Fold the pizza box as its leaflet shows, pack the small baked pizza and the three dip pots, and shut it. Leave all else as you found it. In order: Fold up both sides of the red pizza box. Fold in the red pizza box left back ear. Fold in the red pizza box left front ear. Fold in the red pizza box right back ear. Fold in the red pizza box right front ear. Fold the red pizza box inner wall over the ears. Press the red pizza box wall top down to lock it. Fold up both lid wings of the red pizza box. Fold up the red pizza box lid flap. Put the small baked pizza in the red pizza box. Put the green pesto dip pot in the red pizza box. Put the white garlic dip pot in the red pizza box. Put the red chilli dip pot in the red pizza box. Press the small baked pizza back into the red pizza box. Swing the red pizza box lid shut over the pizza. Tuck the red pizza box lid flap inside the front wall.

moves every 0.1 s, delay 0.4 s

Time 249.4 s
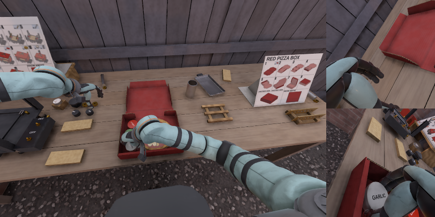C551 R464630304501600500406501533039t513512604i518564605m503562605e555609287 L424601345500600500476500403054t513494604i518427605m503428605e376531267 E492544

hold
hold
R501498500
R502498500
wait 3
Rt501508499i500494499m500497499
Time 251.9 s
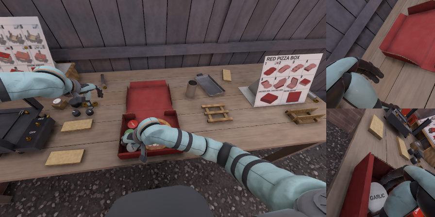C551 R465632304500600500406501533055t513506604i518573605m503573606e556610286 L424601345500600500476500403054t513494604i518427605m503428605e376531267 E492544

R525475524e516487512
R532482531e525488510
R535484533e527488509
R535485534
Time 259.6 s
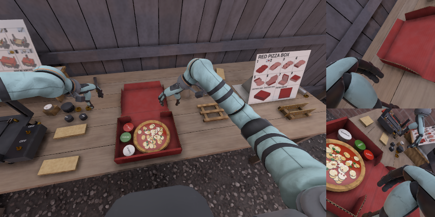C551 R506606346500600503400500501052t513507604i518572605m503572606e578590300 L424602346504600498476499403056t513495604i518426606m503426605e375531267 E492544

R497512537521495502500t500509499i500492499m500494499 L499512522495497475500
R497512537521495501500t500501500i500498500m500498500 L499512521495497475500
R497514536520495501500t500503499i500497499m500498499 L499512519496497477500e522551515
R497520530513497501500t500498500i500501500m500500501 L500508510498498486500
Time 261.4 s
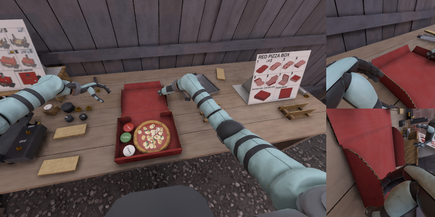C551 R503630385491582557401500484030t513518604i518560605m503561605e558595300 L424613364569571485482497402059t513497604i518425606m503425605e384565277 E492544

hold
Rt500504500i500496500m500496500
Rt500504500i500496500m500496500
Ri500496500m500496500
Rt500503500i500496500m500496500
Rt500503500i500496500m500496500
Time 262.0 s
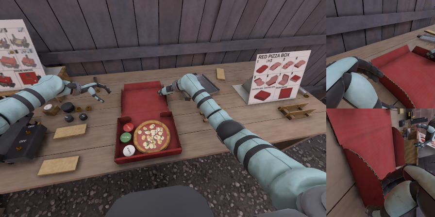C551 R503630385491582557401500484025t513520604i518557605m503558605e558595300 L425613364569571485482497402059t513497604i518425605m503425605e384565277 E492544

Rt500503500i500496500m500496500
Rt500504500i500496500m500496500
Rt500504500i500496500m500496500
Rt500504500i500495500m500496500
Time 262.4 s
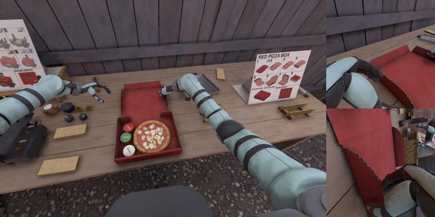C551 R503630385491582557401500484017t513524604i518553605m503554605e559595300 L425613364569571485482497402059t513497604i518425605m503425605e384565277 E492544

Rt500504500i500495500m500495500
Rt499504500i500495500m500495500
Rt499504500i500496500m500495500
Rt500504499i500497499m500499500
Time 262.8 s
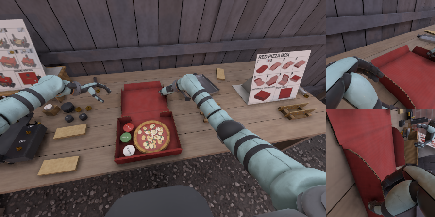C551 R503630385491582557401500484008t513528604i518548605m503549605e558595300 L425613364569571485482497402059t513497604i518425605m503425605e384565277 E492544

Rt502515494i499490495m501496497
Rt503525488i498484491m501493495
Rt504527485i498482490m501492494
Rt504527486m500491495
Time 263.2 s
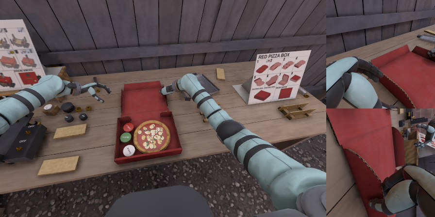C551 R503630385491582557401500484001t513531605i518544606m503544606e559595300 L425613364569571485482497402059t513497604i518425605m503425605e384565277 E492544

Ri498482491
Rm500491496
hold
hold
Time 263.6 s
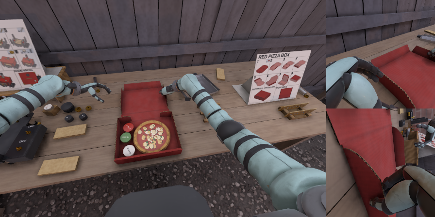C551 R503630385491582557401500484000t513533604i518543605m504543604e558595300 L425613364569571485482496402059t513497604i518425605m503425605e384565277 E492544

R501489496 L505509499
R502479493 L508519500e511520504
R502476491 L508521500e513524504
R502475489 L507518500e513520504
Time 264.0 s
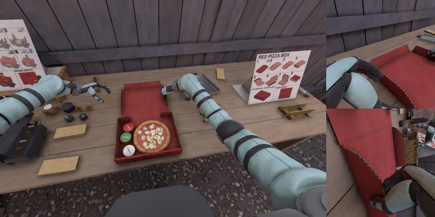C551 R503630385491582557401500484000t513533604i517542605m502543605e559595300 L425613364569571485482497402059t513497604i518425605m503425605e384565277 E492544

R503475487 L506514499e512515503
R503477487 L506511499e510512503
R502485491 L514506501e511510505
R501494497 L523502503
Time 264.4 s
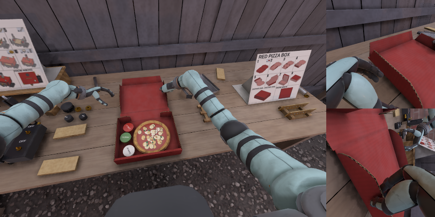C551 R503621382491582557401500484000t513533604i517542605m502543604e561595299 L427621365569571484481496402059t513497604i518425605m503425605e387571277 E492544

L523498504
L518497502
L509497499
hold
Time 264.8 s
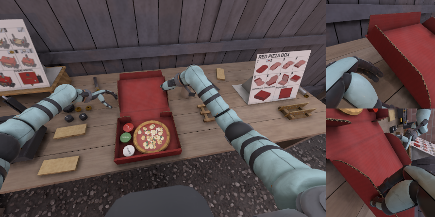C551 R504614379491582557401500484000t513533604i517542605m502543604e566595299 L432626366569571484482496402059t513497604i518425605m503425605e391577278 E492544

L501498498
hold
Rt502521491i499486493m502494497 L501498499
R501497498t501507497i500495498m501498499
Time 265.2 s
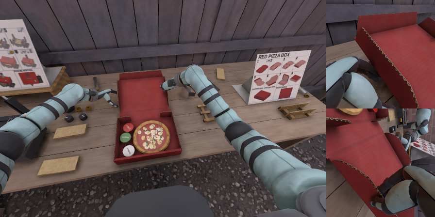C551 R504614379491582557401500484000t513533604i517542605m502543604e565595299 L438625366569571485482496402060t513497604i517424605m503425605e393577279 E492544

R501496498t500499500i500501500m500501500 Li501500500
R500495498t500499500i500501500m499501500
R501493496t500499500i500502500m499502500
R502482490t500498500i500502500m499502500e503500500
R502471482t500495500i500508500m499507500e507499500
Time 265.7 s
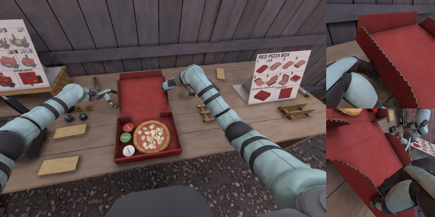C551 R504614379491582557401500484000t513532604i518543605m503543604e566595299 L438625367569571485482496402060t513497604i517424605m503425605e393577280 E492544

R498474470498500500500t500488500i500513500m500512501e510501497
R493483459496500499500t500485500i500515500m501515501e510504494 Li499500500
R489491452495500499500t500484500i500517500m501516500e508507492
R487495449494500499500t500490500m502513500e507507492
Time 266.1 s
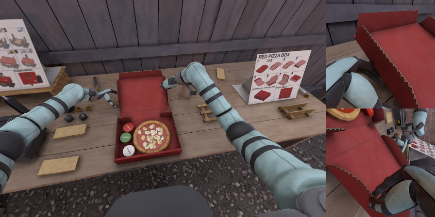C551 R504608376491582557401500484004t513529604i518545605m501546604e567595299 L438625366569571485482496402060t513497604i518424605m503425605e393577279 E492544

R486496448493499499500e505506494
R486496448493499499500i500503500e503505495
R486496448493500499500e501503497
R487495448493500499500e499502498 Li501501500
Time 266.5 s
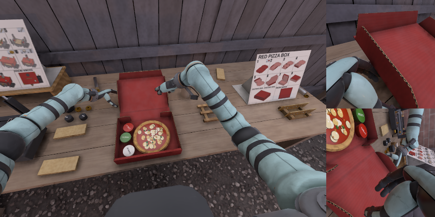C551 R500602358492585553401500485036t513514604i518563605m502562605e571597296 L438625367569571485482496402060t513497604i517424605m503425605e393577280 E492544

R487495448493499499500
R486496448493499499500
R486497448493500499500e492500502
R485499448494500499500e487503501
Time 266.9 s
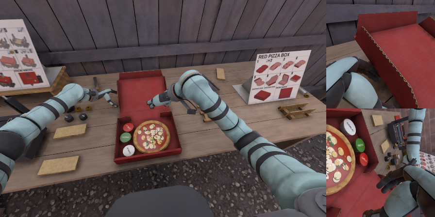C551 R494601335493589545401500485045t513511604i518568605m503568605e573599293 L438625367569571485482496402060t513497604i517424605m503425605e393577280 E492544

R482507451e483509496
R479516453498499500500e480516489
R479519454e478520484
R479520456e479520480
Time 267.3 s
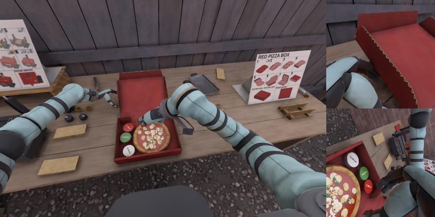C551 R487600312495593537401500485045t513510604i518568605m503568605e572600294 L438625367569571485482496402060t513497604i518425605m503425605e393578280 E492544

R482524462501500501500e485521476 Li500499500
R487528470504500501500
R494535482508500502500
R499538494510500502500
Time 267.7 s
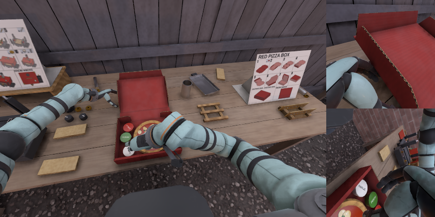C551 R478608292495594534401500484045t513510604i518568605m503568605e563606290 L438625367569571485482496402060t513497604i518425605m503425605e393577280 E492544

R501527505507499501500
R500513511503499501500
R500504508
R501500503
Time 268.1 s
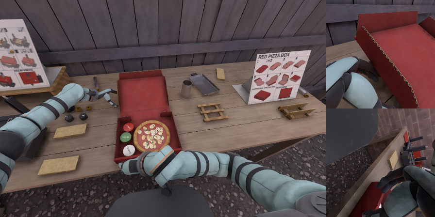C551 R473622282494590542401500485045t513511604i518568605m503568605e560615278 L438625367569571485482496402060t513497604i518424605m503425605e393577280 E492544

hold
Li500501499
L501496498
L502486492500501500500
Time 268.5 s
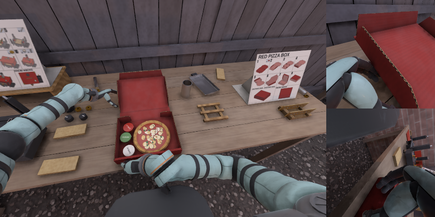C551 R472628285493588546401500484045t513511604i518568605m503568605e565615276 L438625367569571485482496402060t513497604i518424605m503425605e393577280 E492544

L503475486499501500500
L504470483499501500500i500499501
L504469482499501500500
L505472478498502500500
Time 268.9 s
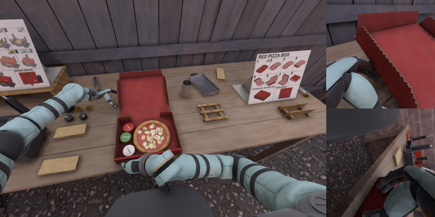C551 R472628285492588546401500484045t513511604i518568605m504568605e565615277 L438624366569571484482496402059t513497604i518425605m503425605e393577280 E492544

L506477474497502500500e483480488
L506479473497501500500
L506480472497501501500i501501500
L507482471497502502500
